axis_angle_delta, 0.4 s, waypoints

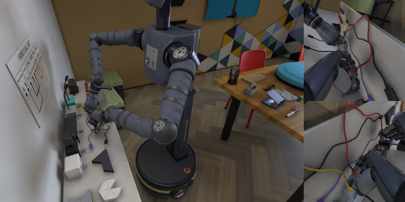R 506 -179 34, 59 -36 -72, 11 92 -37, 1, tips 17 35 106, 18 57 108, 6 45 63, -10 43 56, -22 42 51. L 505 30 38, 61 -5 -79, 9 100 0, 0, tips 18 -35 106, 22 -56 109, 7 -45 63, -10 -43 56, -22 -42 51. Base. Camera 523 799 710, -37 -74 -57, -89 46 -2

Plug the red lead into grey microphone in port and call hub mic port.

right position: 2.5 -0.2 -0.4; rotation: 0.04 0.13 0.99 1.2; gripper: 0.0; thumb: 0.1 0.6 -0.3; index: 0.1 -0.6 -0.3; middle: 0.0 0.0 0.0; ring: 0.0 0.0 0.0; little: 0.0 0.0 -0.1
left position: 0.0 0.0 0.0; rotation: -0.44 0.90 -0.01 0.6; gripper: 0.0; thumb: 0.2 -0.6 -0.3; index: -0.2 0.5 -0.3; middle: 0.0 0.0 0.0; ring: 0.0 0.0 0.0; little: 0.0 0.0 0.0
base: 0.0 0.0 0.0
